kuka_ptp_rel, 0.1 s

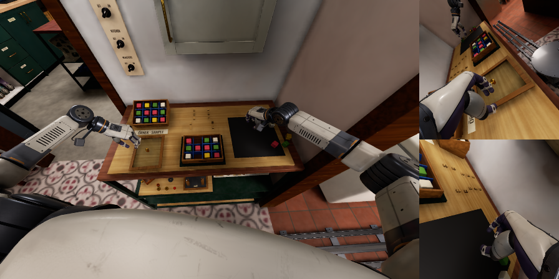R joints 62 35 -78 83 58 -38 5, 657 -103 83, 19 0 -98, 69 71 13, 20, tips 15 22 125, 15 71 126, 6 44 74, -10 41 66, -22 39 59. L joints -6 69 -2 89 106 -72 -80, 412 459 70, 0 0 -100, -32 95 0, 25, tips 14 -27 124, 24 -67 125, 7 -67 126, -10 -40 66, -21 -39 60. Torso joints 781. Base. Camera 121 14 642, 57 11 -81, 20 -98 0

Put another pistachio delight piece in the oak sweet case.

R: PTP_REL {A1 1.20, A2 -1.42, A3 -0.03, A4 -5.09, A5 1.40, A6 -0.96, A7 1.71}
L: GRIP(25.6)
